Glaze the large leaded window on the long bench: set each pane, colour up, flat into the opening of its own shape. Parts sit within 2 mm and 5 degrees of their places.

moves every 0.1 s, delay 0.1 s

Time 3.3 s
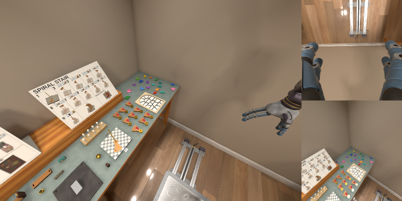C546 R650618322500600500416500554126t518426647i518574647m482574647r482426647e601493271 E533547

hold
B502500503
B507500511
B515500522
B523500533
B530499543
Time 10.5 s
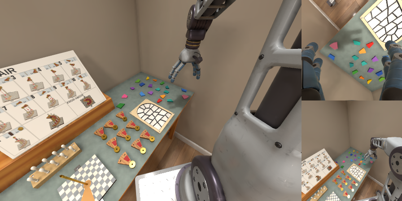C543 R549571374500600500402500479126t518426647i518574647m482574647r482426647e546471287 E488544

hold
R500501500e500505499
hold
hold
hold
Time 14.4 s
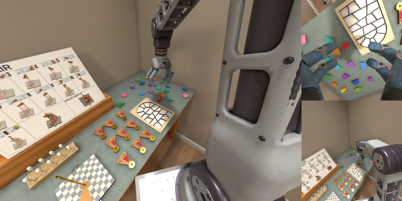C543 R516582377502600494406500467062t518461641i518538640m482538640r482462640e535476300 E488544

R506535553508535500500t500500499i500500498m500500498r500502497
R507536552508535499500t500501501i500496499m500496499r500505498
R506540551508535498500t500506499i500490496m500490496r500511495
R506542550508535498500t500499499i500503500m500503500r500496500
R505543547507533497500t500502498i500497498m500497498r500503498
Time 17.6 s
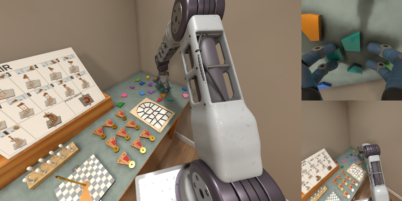C543 R530627421515598510443500582056t518464637i518536637m482536637r482464636e532507341 E488544

Rr500499502
R500502500
Rr500499502
hold
Rt500501500r500498502
hold
hold
R500502500r500498501
hold
R500501499
hold
R500502500
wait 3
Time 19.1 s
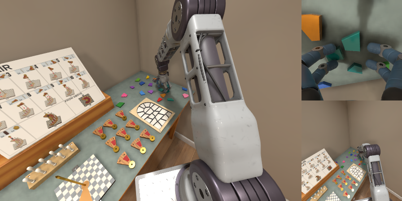C543 R530627421514598510443500582056t518464637i518536637m482536637r482463637e532507341 E488544

R500501500
hold
hold
Rr500499500
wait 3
R511491496500498500500
R522483492500497500500
R526489491501497500500r500501500
R521504492500497500500
R513506495
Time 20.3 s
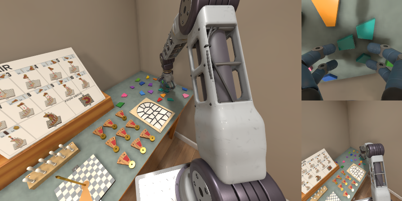C543 R539624417514598511439500580056t518464637i518536637m482536637r482463637e537503338 E488544

hold
hold
hold
R500505501t500502498i500499498m500499498r500502498
R501509501t500505494i500495494m500495494r500505494
R501510500t500508494i500492494m500492494r500508494
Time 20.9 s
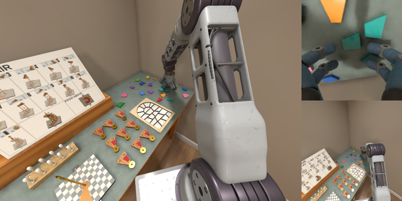C543 R540626417514598510439500579052t518466634i518534635m482534635r482466635e538504338 E488544

R500507499t500510496i500490496m500490496r500510496
R500505500i500490499m500490499r500510499
Ri500489500m500489500r500510500
Rt500503501i500489500m500489500r500511500
Rt500502500i500498499m500488499r500511499
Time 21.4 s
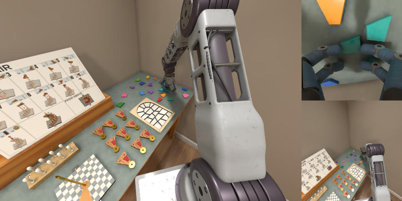C543 R540628417514598511439500579031t518475631i518522631m482521631r482478631e538505339 E488544

Rt500502499i500498498m500499499r500501499
Rt500504498i500495497m500499498r500501498
Ri500494497m500501498r500499498
Rt500506498i500491497m500497498r500504498
Rt500507498i500490496m500496498r500504498
Rm500496499r500504499
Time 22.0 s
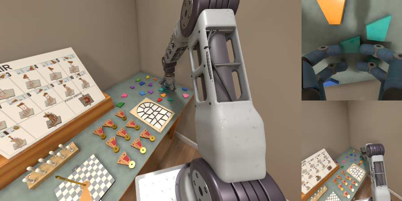C543 R540628417514598510439500579030t518476631i518522631m482515629r482484629e538505339 E488544

R500498500i500489496
R500494500
R500488500
R500485500
R500489500
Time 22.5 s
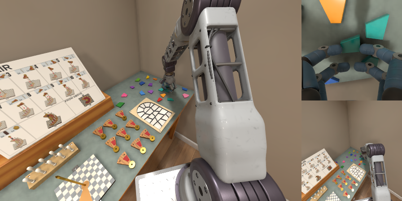C543 R540625417514598511439500579029t518476631i518522631m482511628r482488628e538503338 E488544

hold
hold
R496497491500509500500
R492494480500520500500
R488493469500532500500
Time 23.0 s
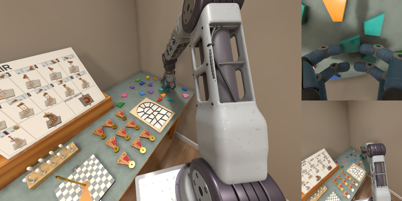C543 R539622414515598509447500585029t518476631i518522631m482511628r482488628e537500335 E488544

R484496461500541500500
R481497456499545500500
R480497455499546501500
R480498455500546501500
R478499455500546500500
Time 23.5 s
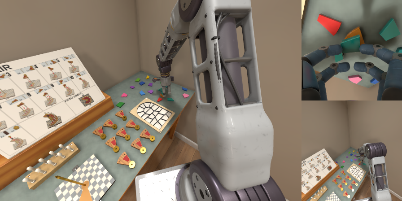C543 R530620393516599497520499598029t518476631i518522631m482511628r482488628e532492326 E488544

R477500456499546500500
R476500457499546501500
R476500458500546501500
R475499459500546500500
R475500460500546500500
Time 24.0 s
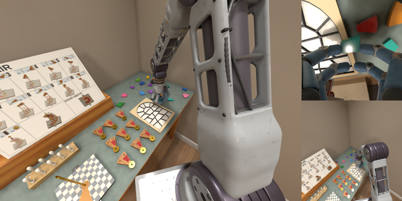C543 R519620371509599488582499557029t518476631i518522631m482511628r482488628e529487319 E488544

R475501460499546500500
R474502461500546501500
R474502463500546501500
R476503466500543500500
R479504470500539500500
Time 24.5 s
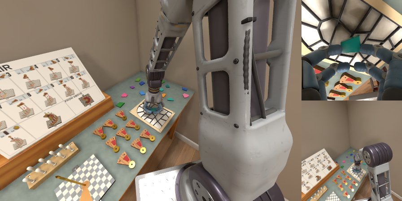C543 R505621350497599485597500477029t518476631i518521631m482511628r482488628e526482309 E488544

R484505476500531500500
R488505483500522500500
R493504491499512501500
hold
Rt500507496i500490497
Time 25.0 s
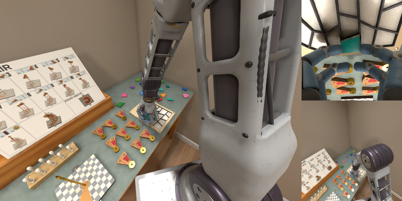C543 R496623339490599489574500433029t518476631i518521631m482511628r482488628e524479303 E488544

hold
R500500500501500499500
R499502498504499496500
R497503496507499494500
R497504497506500495500
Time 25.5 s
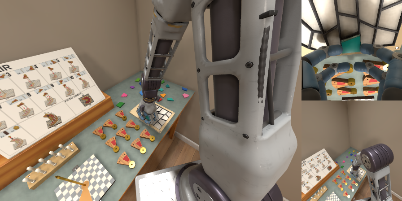C543 R496623339492599491574500433029t518477631i518522633m482511628r482488628e523479303 E488544

R498504499
R500504500
R500503500
R500505500
R500506500
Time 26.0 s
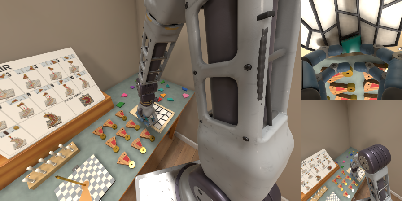C543 R496625338496600496574500433029t518477630i518522633m482511628r482488628e520480302 E488544

R500505500
R500503500
Rt500506498i500489495
hold
hold
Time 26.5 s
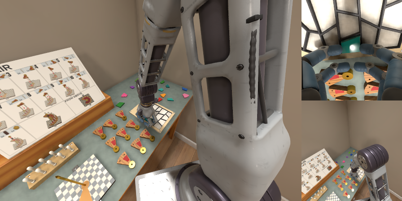C543 R496627338496600496574500433029t518477631i518521632m482511628r482488628e519481303 E488544

Rt500504499i500495498
R500499500t500500499i500500501
R500498500i500501500m500501500r500499500
R500496500t500499499
R500492500t500498500i500502500m500502500r500498500
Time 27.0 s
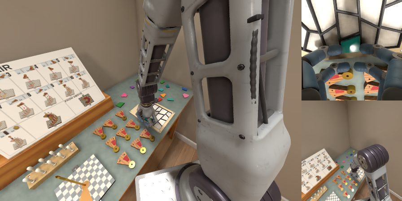C543 R496627338496600496574500433029t518476631i518522633m482511628r482488628e520480303 E488544

R498487501i500503499m500507501r500493501
R489482508500499500500t500496500i500505499m500512502r500488502
R477480517500498500500t500494500i500508498m500515502r500486502
R463482528499497500500t500491502i500510501m500515502r500485502
R452486536499497501500t500490507i500511506m500514506r500486506
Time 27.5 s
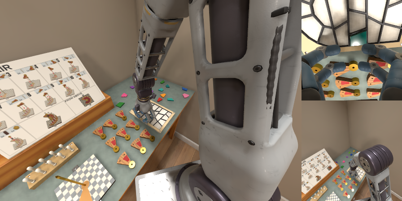C543 R491619342496600496575500434038t518472631i518526631m482522629r482478629e521478299 E488544

R447491540499497501500t500493508i500509508m500511508r500489508
R446494540500497501500t500498504i500504505
R446498540500497501500
R447500539500496501500t500500499
R447501540500496501500t500500499
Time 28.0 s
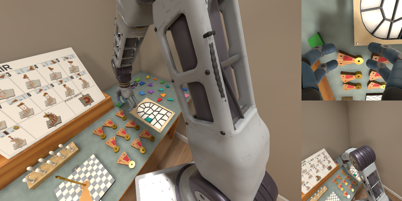C543 R464614362496600495579500438058t518463638i518538638m482537638r482463638e508488310 E488544

R447501539500497501500
R447504540500497501500t500499501
R447508539500497501500t500499501
R450511537500497501500
R454513534500497501500
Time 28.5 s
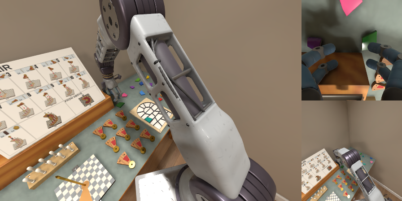C543 R436616383496600493583499444059t518463638i518537638m482537638r482463638e491509323 E488544

R464517527500498501500
R474519519500498501500
R486512511
R495505504
Rr500499500
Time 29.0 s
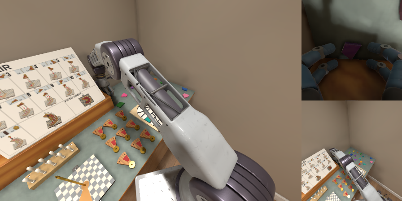C543 R419624395496600492585499447059t518462638i518537638m482537638r482463638e481533332 E488544

hold
R500501500t500502498i500498498m500498498r500501498
R500506501t500506493i500495493m500495493r500505493
R501511503t500509493i500492493m500492493r500508493
R501513502t500510495i500490495m500490495r500510495
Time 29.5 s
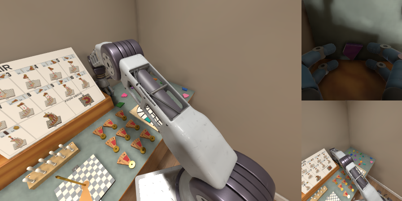C543 R419626396496600493585500447051t518467634i518534634m482533634r482466634e480534333 E488544

R500510501i500490498m500489498r500511498
R500506500t500504500i500490500m500489500r500510500
Rt500503500i500495500m500493500r500507500
Rt500503500i500495500m500495500r500505500
Rt500506500i500495500m500496500r500505500
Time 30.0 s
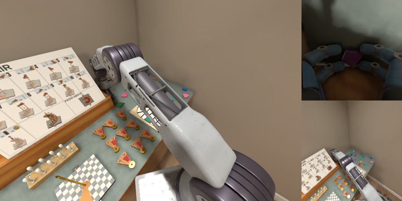C543 R419629396495600493585500447031t518475631i518522631m482521631r482479631e480535334 E488544

Rt500504500
Rt500504500
Rt500504500
R501500501t500500499i500497498m500497498r500503498
R505500503i500497498r500504498
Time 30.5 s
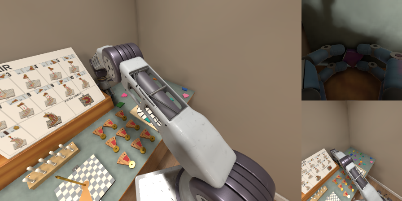C543 R419629396495600493585500447019t518482631i518517631m482517631r482483631e480535334 E488544

R510500507t500501500i500500499m500499500r500500499
R516500511i500501501m500501501r500500501
R519500513
R521500514
R520500514
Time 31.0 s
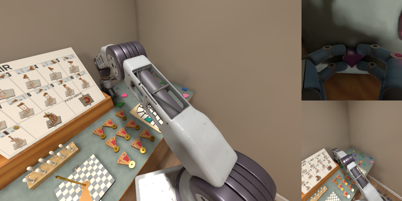C543 R425629400496600493585500447018t518483631i518517631m482516631r482484631e483534336 E488544

R518500512r500500499
R514500509
R508500505
hold
hold
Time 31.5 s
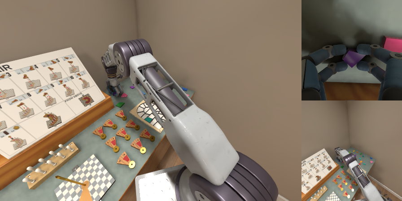C543 R433629406495600493585500447018t518483631i518517631m482517631r482484630e488534339 E488544

hold
R499499500t500497500i500503500m500503500r500496500
R500498500t500493500i500507500m500507500r500493500
R500497500t500490501i500510499m500510499r500490500
R500496500t500489501i500512500m500512500r500488500
R500492500t500489502i500511502m500511502r500488502
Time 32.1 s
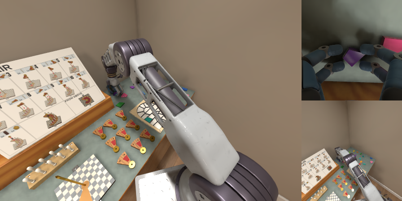C543 R433628406496600493585500447033t518475631i518524631m482524630r482476630e488533339 E488544

R501488499500499500500
R504485497500492500500
R508484494500482500500t500499500
R512484492499470501500i500501500m500501500
R515488490498461501500
